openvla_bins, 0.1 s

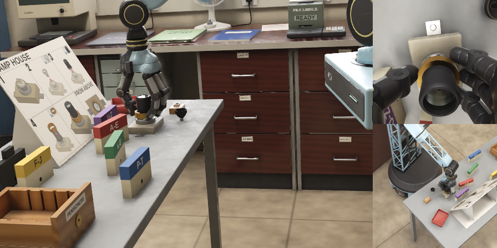R -124 -45 1796, 8 95 30, 92 5 -40, 53, tips 0 -34 177, 30 27 178, 0 43 178, -30 32 179. Camera 1337, -8 -95 -29

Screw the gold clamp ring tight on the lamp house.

128 128 128 130 159 138 63 128 135 126 128 129 127 128 124 127 128 124 127
